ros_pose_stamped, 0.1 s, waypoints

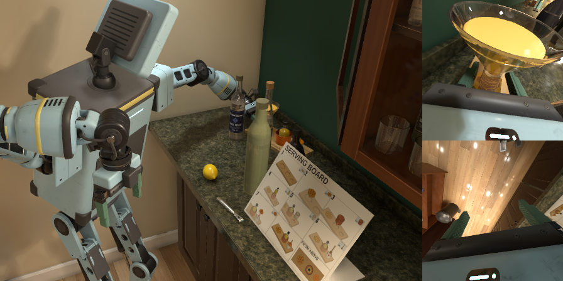R 366 -338 1241, 0 0 -100, 0 100 0, 110. L 332 756 937, 88 -29 -38, -31 -95 0, 59. Base. Camera 895 -930 1891, -39 76 -52, 89 46 2
right_pose: {position: {x: 0.3661, y: -0.3380, z: 1.2411}, orientation: {x: 0.000, y: 1.000, z: 0.000, w: 0.001}}
right_gripper: {position: 0.1100}
left_pose: {position: {x: 0.3322, y: 0.7564, z: 0.9370}, orientation: {x: 0.819, y: -0.132, z: 0.551, w: 0.089}}
left_gripper: {position: 0.0592}
base: {forward: 0.0000, left: 0.0000, turn_left: 0.000}

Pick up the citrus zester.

right_pose: {position: {x: 0.3702, y: -0.3397, z: 1.2466}, orientation: {x: -0.038, y: 0.999, z: 0.008, w: 0.025}}
left_pose: {position: {x: 0.3081, y: 0.7644, z: 0.9436}, orientation: {x: 0.819, y: -0.131, z: 0.551, w: 0.089}}
base: {forward: -0.0003, left: -0.0002, turn_left: 0.001}
